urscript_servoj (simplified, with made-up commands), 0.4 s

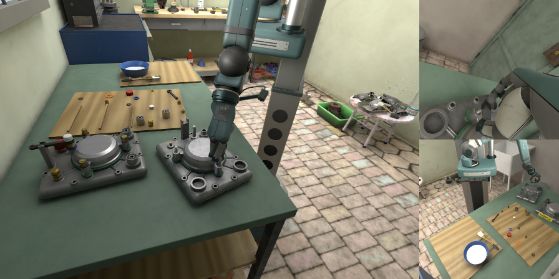R joints -92 54 104 -17 0, 22 587 884, 0 4 -100, -4 100 4, 6, tips 17 32 107, 18 60 108, 6 45 63. Torso joints 747. Base. Camera -83 996 1251, 25 -77 -59, -94 -35 6
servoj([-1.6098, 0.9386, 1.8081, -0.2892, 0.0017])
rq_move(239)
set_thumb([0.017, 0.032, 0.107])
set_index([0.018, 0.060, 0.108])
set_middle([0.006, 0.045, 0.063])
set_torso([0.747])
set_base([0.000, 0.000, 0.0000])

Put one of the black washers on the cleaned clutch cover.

servoj([-1.6100, 0.9642, 1.7985, -0.3109, 0.0013])
rq_move(255)
set_thumb([0.018, 0.038, 0.103])
set_index([0.019, 0.052, 0.104])
set_middle([0.006, 0.045, 0.064])
set_base([0.000, 0.000, -0.0001])
